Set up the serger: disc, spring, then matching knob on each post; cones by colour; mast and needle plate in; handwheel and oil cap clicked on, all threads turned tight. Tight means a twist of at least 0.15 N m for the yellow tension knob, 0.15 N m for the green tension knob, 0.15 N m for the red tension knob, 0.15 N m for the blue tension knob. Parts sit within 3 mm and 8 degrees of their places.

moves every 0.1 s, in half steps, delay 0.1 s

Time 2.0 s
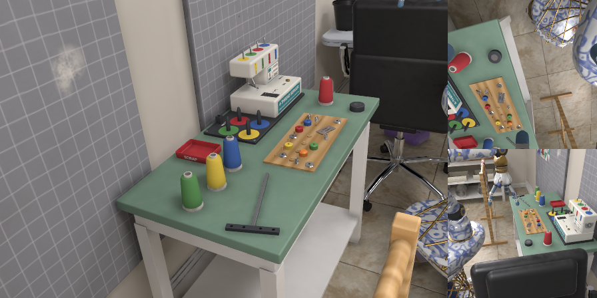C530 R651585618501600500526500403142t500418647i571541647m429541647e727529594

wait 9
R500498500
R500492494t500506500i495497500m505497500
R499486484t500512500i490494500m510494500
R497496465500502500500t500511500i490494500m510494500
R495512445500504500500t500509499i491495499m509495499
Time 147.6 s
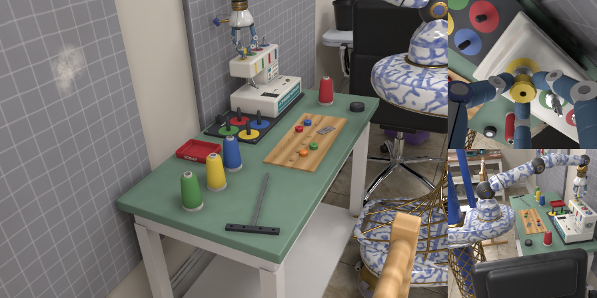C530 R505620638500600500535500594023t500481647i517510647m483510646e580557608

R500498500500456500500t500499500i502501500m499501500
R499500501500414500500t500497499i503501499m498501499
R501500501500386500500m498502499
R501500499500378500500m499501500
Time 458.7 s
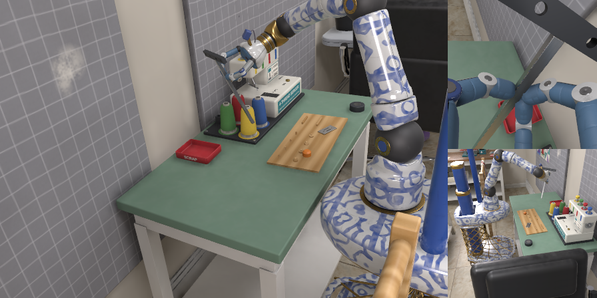C530 R487611547416542465464505593006t500484632i505505632m493506631e575558500

R485458583503546533500
R483462587506546530500
R482468589509546527500
R480478590509546524500
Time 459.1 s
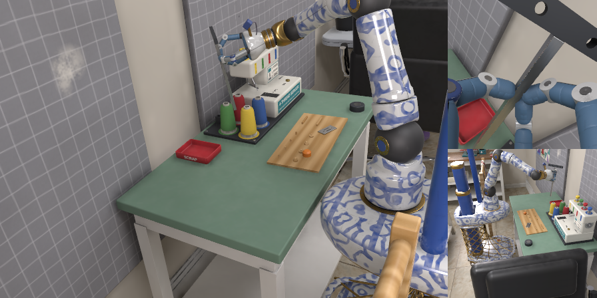C530 R484602566402521496495497600006t500484632i505505632m493506631e577558500

R480488590512546522500
R479506591511544517500
R477526587509540516500
R479554571509538513500i493486490
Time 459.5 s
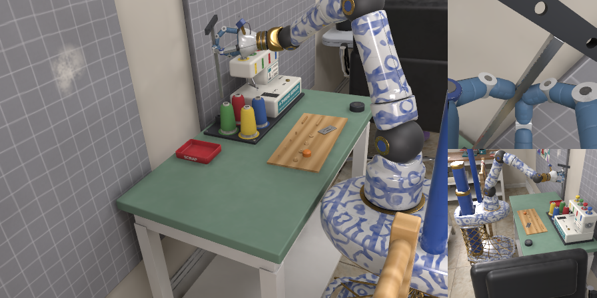C530 R480599586404506527527491596006t500484632i505505632m493506631e575560504

R484578553510536510500
R488590531508530509500
R491590514507524507500
R494574503506516503500
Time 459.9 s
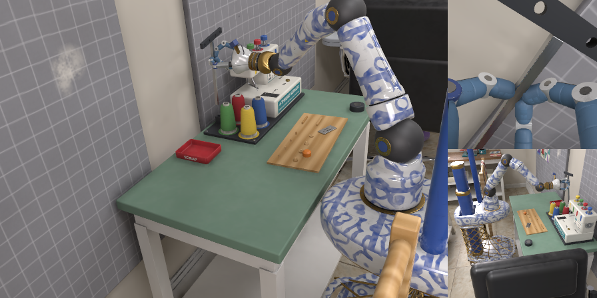C530 R478614598413495549549489586006t500484632i505505632m493506631e567566512

R497550497503510500500
R499524499500504500500
hold
hold
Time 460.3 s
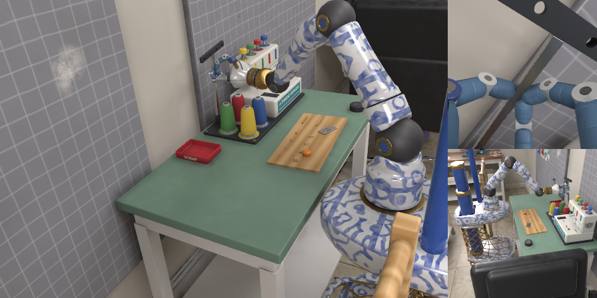C530 R477623598416494554555488583006t500484632i505505632m493506631e562571515

hold
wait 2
R503500503501500501500
R504502507503500500500i494486491
R505504509504500502500
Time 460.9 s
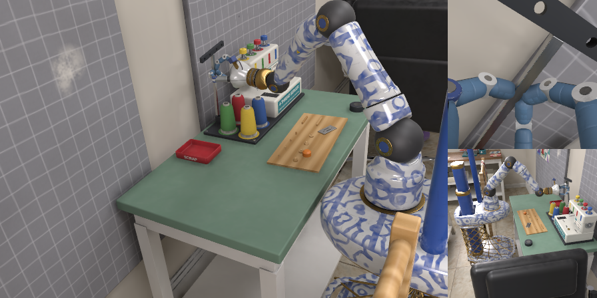C530 R477623598416493554555488583006t500484632i505505632m493506631e562571516

R504504507504500502500
R503504509504500502500
R503504509504498502500
R503506506506498500500
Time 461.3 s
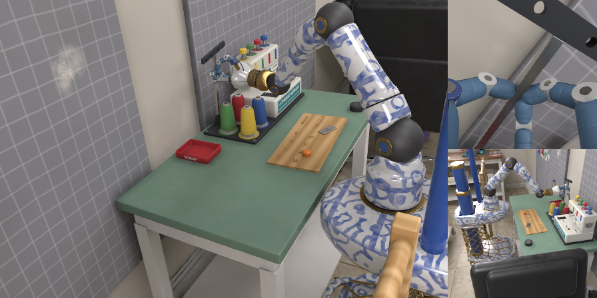C530 R478624600416491554555486583006t500484632i505505632m493506631e561573517

R504508504506500500500
R503508503506500500500
R500508503504500502500
R500508503
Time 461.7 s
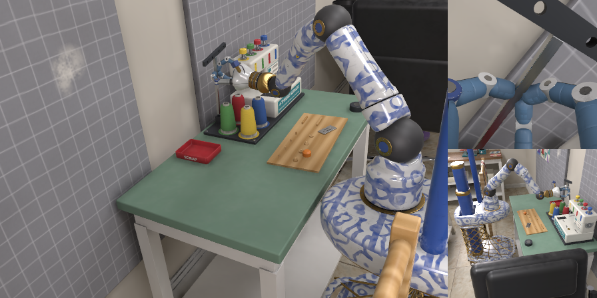C530 R479626601416489553554483582006t500484632i505505632m493505631e561575519

R500508500501500501500
R500506500
R500504500
hold
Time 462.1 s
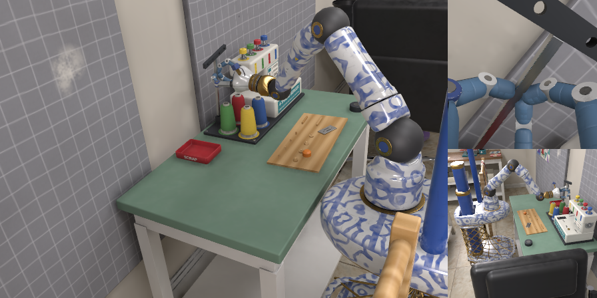C530 R479628601416487553554482582006t500484632i505505632m493505631e560576521

R500500500
R500502500t499513491i495485492
hold
R501502499
hold
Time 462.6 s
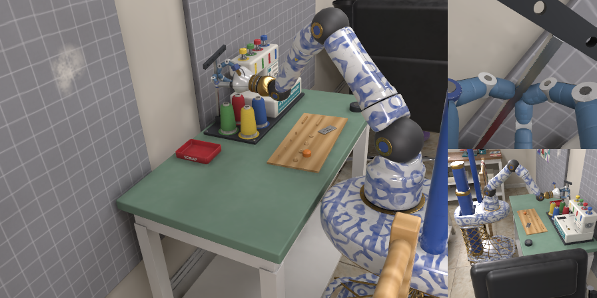C530 R479628601416487553554482582006t500484632i505505632m493505631e560577521

R500500500
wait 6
R500498497
R502498496
R502498493
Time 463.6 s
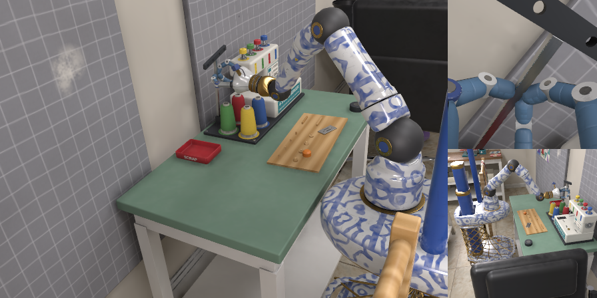C530 R479628601416487553554483582005t500484633i505505632m494505631e560576521

R503500492
R502500493
R500500494
R500500500499500499500
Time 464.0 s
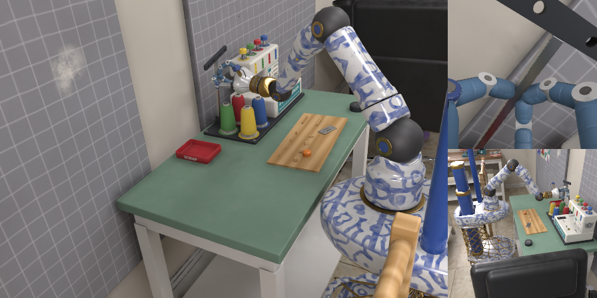C530 R479628600416487553554483582005t500484633i505505632m494505631e560576520

R498498507496500498500
R497498511493500498500
R497498511492500497500
R498498510493500498500
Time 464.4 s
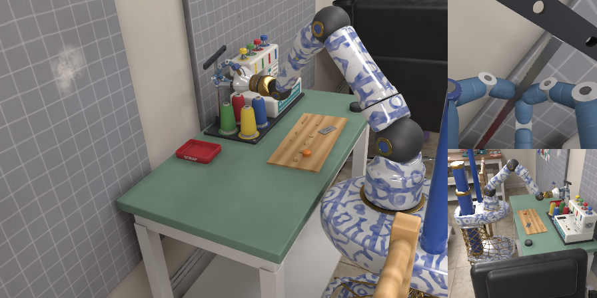C530 R479628601416489553554484583005t500484633i505505632m494505631e560575520

R498498510493500498500
R497500511493500498500
R497498511493500498500
R498498513493500498500
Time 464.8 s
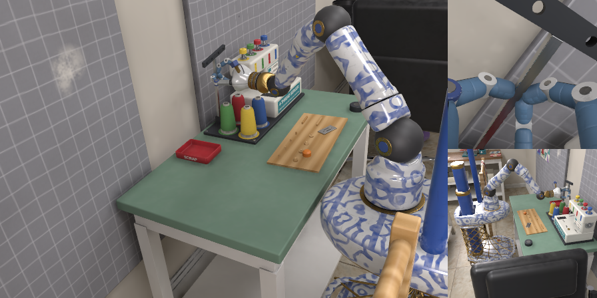C530 R478628603416493554554488583005t500484633i505505632m494505631e561575520

R498498513493500498500
R498498510493500498500
R498498510493500498500
R497498511493500498500
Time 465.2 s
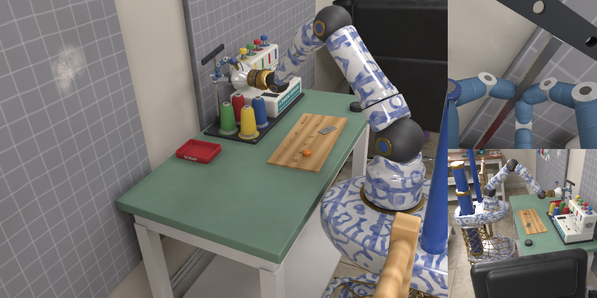C530 R478628605416497554554491584005t500484633i505505632m494505631e561575520

R497500511494500497500
R497500511493500498500
R498498510494500500500
R498500510493500498500
